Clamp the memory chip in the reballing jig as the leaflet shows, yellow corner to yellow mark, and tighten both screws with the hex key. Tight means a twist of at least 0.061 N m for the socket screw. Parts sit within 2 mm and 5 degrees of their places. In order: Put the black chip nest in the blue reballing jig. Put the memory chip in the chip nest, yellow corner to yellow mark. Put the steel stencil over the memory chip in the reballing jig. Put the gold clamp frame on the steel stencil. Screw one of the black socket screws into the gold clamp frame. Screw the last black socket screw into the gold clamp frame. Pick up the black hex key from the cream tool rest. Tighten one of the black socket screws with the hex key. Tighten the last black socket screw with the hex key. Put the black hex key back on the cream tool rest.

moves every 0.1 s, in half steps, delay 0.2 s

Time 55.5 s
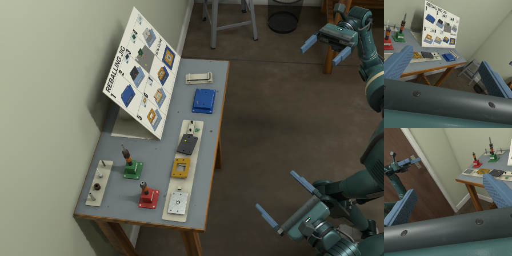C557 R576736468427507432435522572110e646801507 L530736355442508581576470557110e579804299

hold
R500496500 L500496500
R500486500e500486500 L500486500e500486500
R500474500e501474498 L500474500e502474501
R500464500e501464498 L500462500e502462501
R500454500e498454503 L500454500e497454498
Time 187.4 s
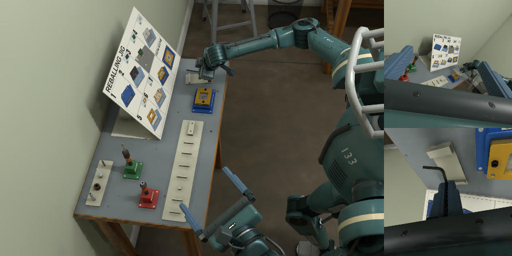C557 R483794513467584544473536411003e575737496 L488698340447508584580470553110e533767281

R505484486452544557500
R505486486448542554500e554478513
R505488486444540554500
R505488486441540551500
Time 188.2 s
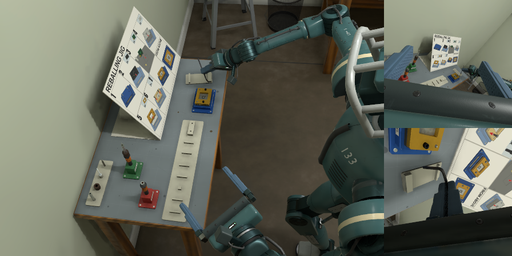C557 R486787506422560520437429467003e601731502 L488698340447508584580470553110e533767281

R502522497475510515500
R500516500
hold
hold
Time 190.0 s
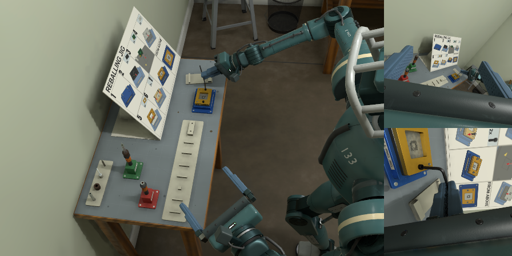C557 R485792505413548504451413491003e601733501 L488698340447508584579470553110e533767281

R503506499500514500500
R504506501500512500500
R502506501500508500500
hold
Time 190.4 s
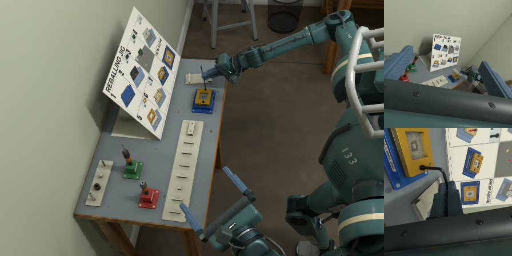C557 R485793505413548511451413495003e603739500 L488698340447508584580470553110e533767281

hold
R503502499500510500500
R507502500500522500500e508530488
R511502498500536500500
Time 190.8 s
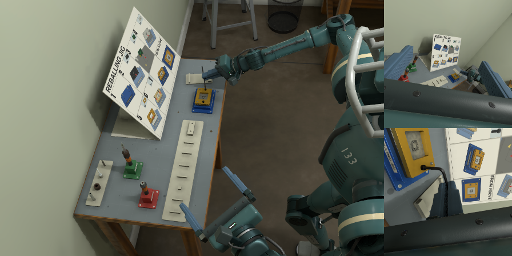C557 R486793505414548514451413497003e604741499 L488698340447508584579470553110e533767281

R514502497498546499500e505580460
R516502499497550501500e496596446
R514502497497550501500e482598434
R515502496498552499500
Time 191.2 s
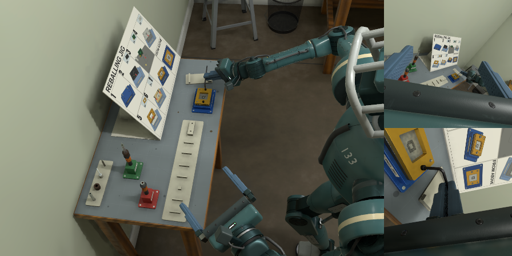C557 R488793505420548535452413508003e605751494 L488698340447508584580470553110e533767281

R513502495498552499500e456580426
R513502495498552499500e446574419
R513504492497554501500
R513504492497552501500
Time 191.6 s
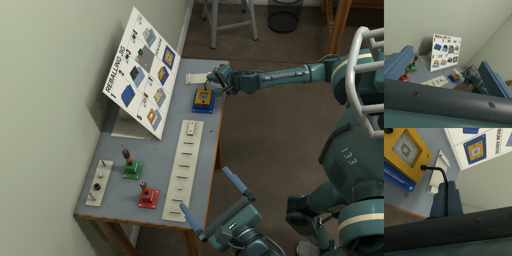C557 R492793504442548566460413528003e596775475 L488698340447508584579470553110e533767281

R511504491498552499500
R510504490498554499500e424522431
R508504488499552502500e423520418
R507504490499542502500e437512425
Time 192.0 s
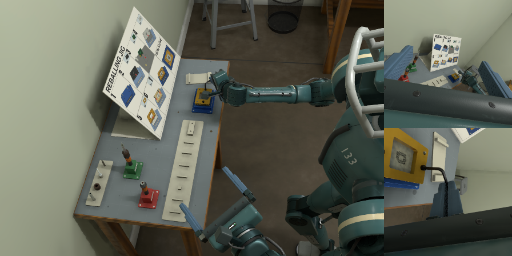C557 R494793501472548583474413541003e581782460 L488698340447508584579470553110e533767281

R504504491497530501500e453504441
R502504494497518501500e474500468
hold
hold
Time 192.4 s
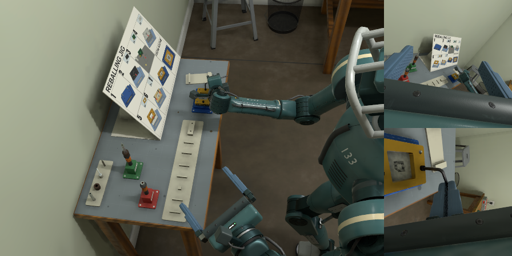C557 R495793499495547588486413546003e571783448 L488698340447508584579470553110e533767281

R499504502496492502500
R498502503496486502500
R498492503499488502500
R498482503498492499500
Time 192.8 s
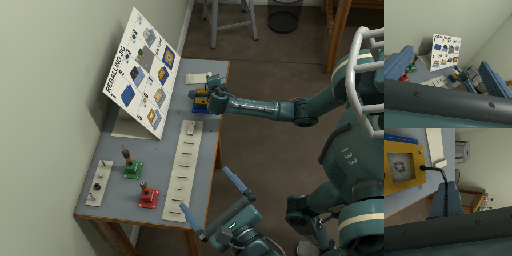C557 R495793499494548588485413547003e572783448 L488698340447508584579470553110e533767281

R494476508492482497500
R493476514486466495500
R490494518481452492500
R485502519483444493500e550492551
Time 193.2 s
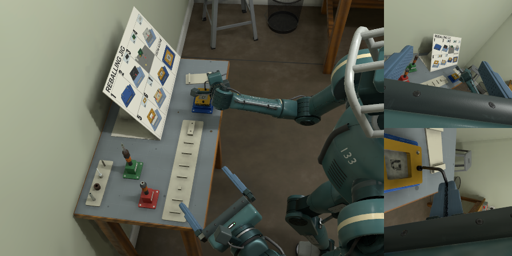C557 R494790501483553583477416549003e576783453 L488698340447508584580470553110e533767281

R483504515486438495500e560488558
R482504512492436502500e564482558
R482502509497436505500e570476557
R484502506502438508500e568470556
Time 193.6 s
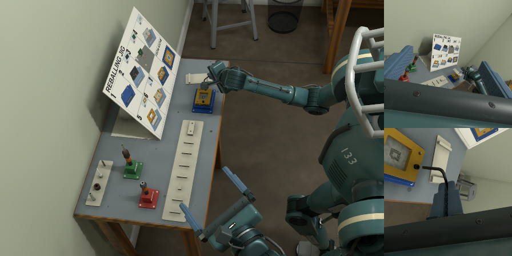C557 R492790504458562566456423545003e585782461 L488698340447508584580470553110e533767281

R484500501507440515500e569464555
R486500500509444518500
R491500499510456517500
R496498499510468514500
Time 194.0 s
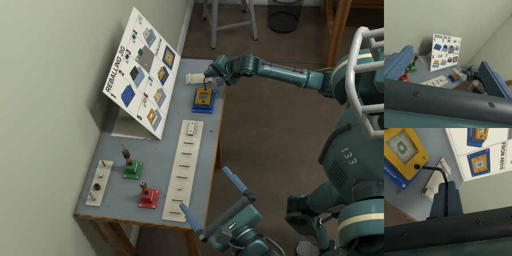C557 R488790505429558539445419520003e599776474 L488698340447508584580470553110e533767281

R498500499504484508500
R500502500501496503500
hold
hold
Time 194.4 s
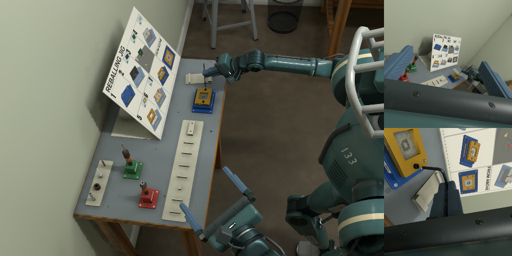C557 R487790505416549523450413502003e607769481 L488698340447508584580470553110e533767281

hold
hold
R496504499502494501500
R493508500504490501500
R496508499503492499500
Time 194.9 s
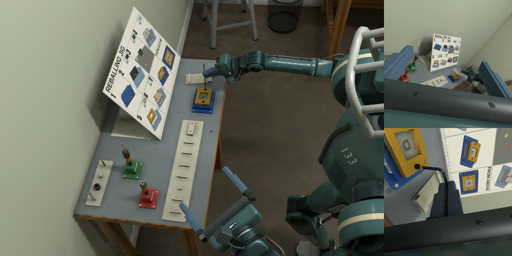C557 R487790505416549523450413502003e607769481 L488698340447508584579470553110e533767281

R500506500
hold
hold
hold
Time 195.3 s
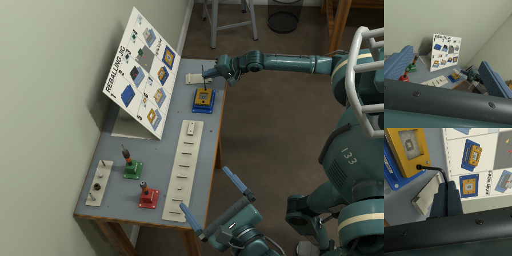C557 R486792505415548519451413498003e607767483 L488698340447508584579470553110e533767281

R500502500
hold
R500504500500504500500
R503506499500510500500
R503506499500514500500
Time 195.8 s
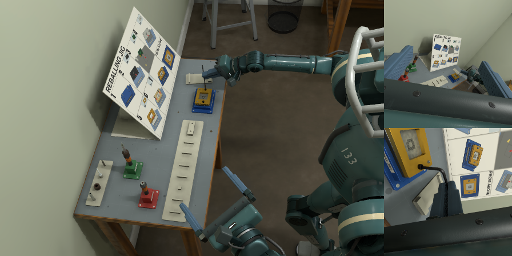C557 R486793505415548520450413498003e607767482 L488698340447508584579470553110e533767281

R504506501500514500500
hold
hold
hold
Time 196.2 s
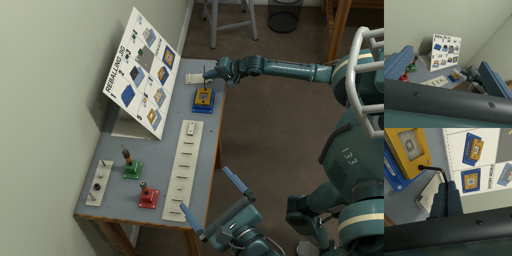C557 R486793505416547527451413502003e606772477 L488698340447508584580470553110e533767281

R497504498501486498500
R497502498501478498500
R504502501501496498500
R509502501501518498500
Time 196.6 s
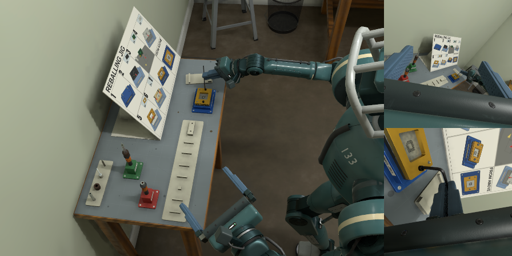C557 R486793505414547520451413498003e607768481 L488698340447508584579470553110e533767281

R504502501500512500500
R499502502498494499500
R497504501
R499504502
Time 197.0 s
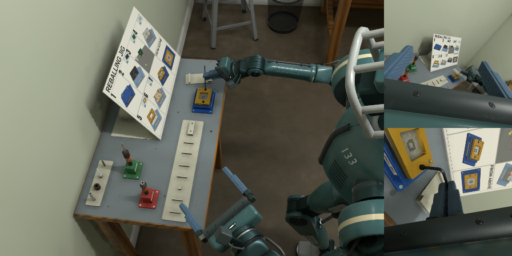C557 R487793505416548524451413501003e607771478 L488698340447508584579470553110e533767281

hold
hold
hold
R503500499503510499500
R507500500503522499500e491538457
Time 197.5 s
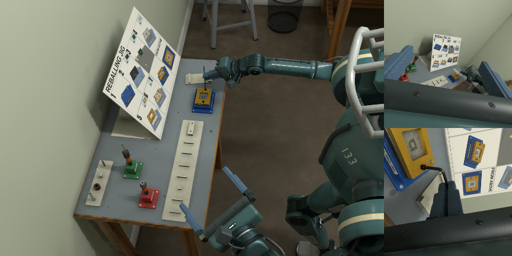C557 R486794505415548523451413501003e607770479 L488698340447508584579470553110e533767281

R509502501500534500500
R512502501498544499500
R514502500498548499500
R516502499498550499500
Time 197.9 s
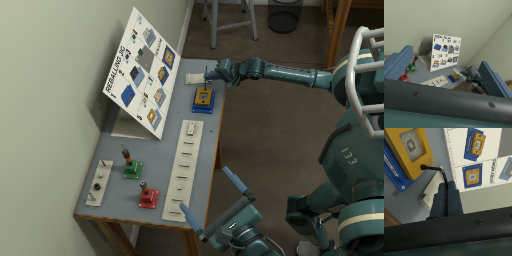C557 R488793505420548536451413507003e604778470 L488698340447508584579470553110e533767281

R517504497497552501500e445532411
R516504494497550501500e443520420
R516504494496550499500e439512427
R516504491494552501500e438504435
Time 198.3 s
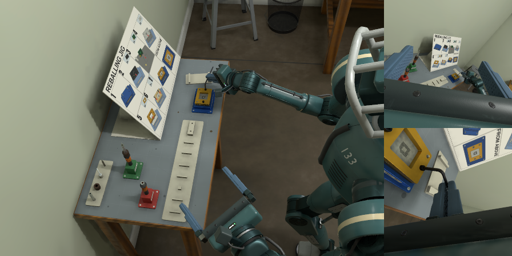C557 R490793504438547563457413523003e594788450 L487698340447508584579470553110e533767281

R515506489496552502500
R515506489496552499500
R515506486494552501500
R512506482494550501500
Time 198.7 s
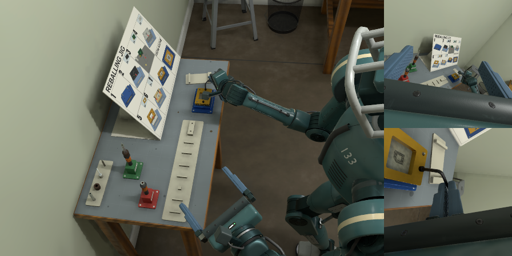C557 R493793502468546583471412538003e577788433 L487698340447508584579470553110e533767281

R509508484494540501500
R501500491498528499500
R501500496498514499500
hold
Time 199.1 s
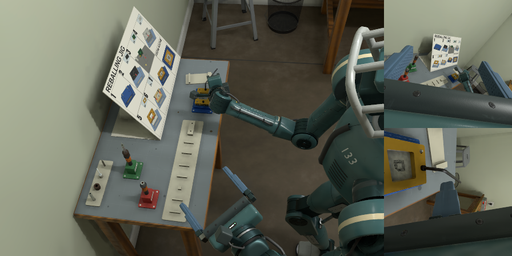C557 R495794500494548588484413546000e567785428 L488698340447508584579470553110e533767281

hold
hold
R499500502500492500500
R499498504500486500500
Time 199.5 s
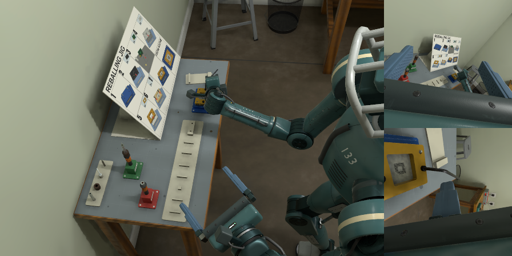C557 R495794499500548588487413548000e565784428 L488698340447508584579470553110e533767281

R499490504500488500500
R498480503498492499500
R494480508488484489500e493496517
R489486517474472477500
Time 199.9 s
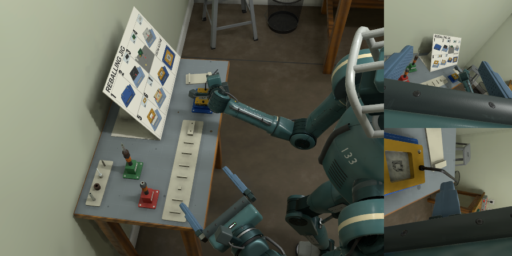C557 R495792500493549587482414547000e567785428 L488698340447508584580470553110e533767281

R484492520466460472500
R479498520462450471500
R478504519464442475500
R476506517465438481500e488482560
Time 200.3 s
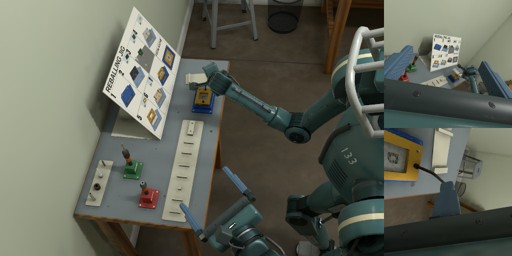C557 R492790504482570569452433556000e562782435 L488698340447508584580470553110e533767281

R474508514469434486500
R474510509471432490500
R474510502473430496500
R474508499476430503500
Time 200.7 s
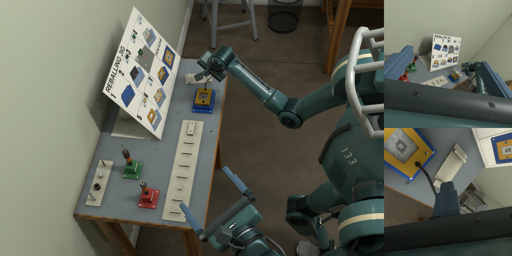C557 R487791507468585541424451543000e560779445 L488698340447508584580470553110e533767281

R476506496479430510500
R478502493481430516500
R482500488484432523500
R485498487487434530500
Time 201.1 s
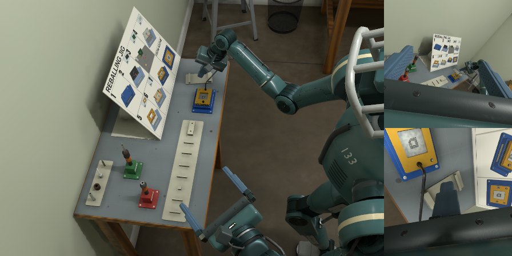C557 R482793506453588504412453507000e559773456 L488698340447508584579470553110e533767281

R487496487488436535500
R493492485489440541500
R497490486493444546500
R499486487495450550500
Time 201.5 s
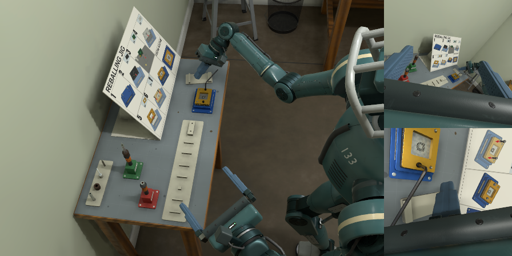C557 R479793503440571464436430470000e559767466 L488698340447508584579470553110e533767281

R504488491496462541500
R505492493497476529500
R502496497499488516500
hold
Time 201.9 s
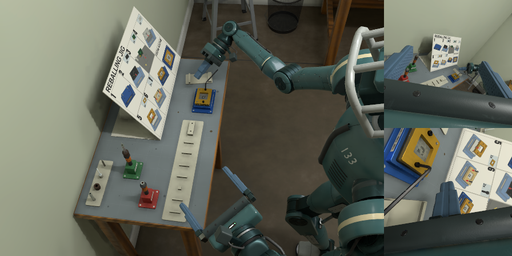C557 R479790501435551444468414459000e559763471 L488698340447508584579470553110e533767281

hold
hold
hold
Re491496496
Re479494488
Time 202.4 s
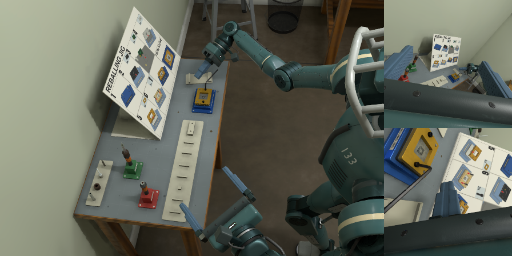C557 R479790500435548441474413458000e559762472 L488698340447508584579470553110e533767281

R500500500e472492484
R500502500e471490482
Re470486484
Re471484485
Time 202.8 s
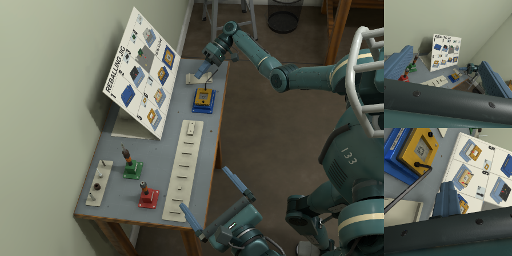C557 R479790501435548441474413459000e555761470 L488698340447508584579470553110e533767281

R500500500e472482488
Re472480488
hold
Re491492496
